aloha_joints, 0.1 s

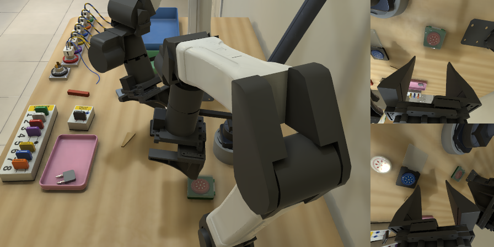R joints 50 2 113 61 63 8, 156 -56 95, -30 34 -89, -61 65 46, 60. L joints 70 -18 124 70 97 67, 107 116 96, 14 -2 -99, 6 100 -1, 75. Camera 153 561 600, -4 -74 -67, -100 4 2
[1.224, -0.314, 2.168, 1.222, 1.697, 1.162, 1.00, 0.879, 0.029, 1.972, 1.064, 1.103, 0.141, 0.80]

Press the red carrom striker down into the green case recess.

[1.234, -0.314, 2.161, 1.229, 1.701, 1.177, 1.00, 0.879, 0.029, 1.972, 1.064, 1.103, 0.141, 0.80]
